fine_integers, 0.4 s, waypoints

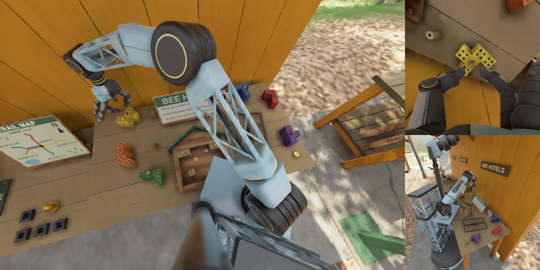R 270 808 139, -4 2 -100, -86 50 4, 30, tips 0 -28 176, 30 123 159, 0 26 178, -30 123 159. Base. Camera -3 224 759, 39 14 -91, 34 -94 0
26954,80756,13950,15574,-26998,-517,3044,0,-2822,17562,3034,12291,15865,0,2552,17795,-3034,12290,15867,0,0,0

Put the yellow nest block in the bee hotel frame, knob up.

29325,80799,13969,15584,-27004,-518,3008,0,-2768,17536,3034,12512,15684,0,2578,17877,-3034,12511,15685,-2049,0,-1
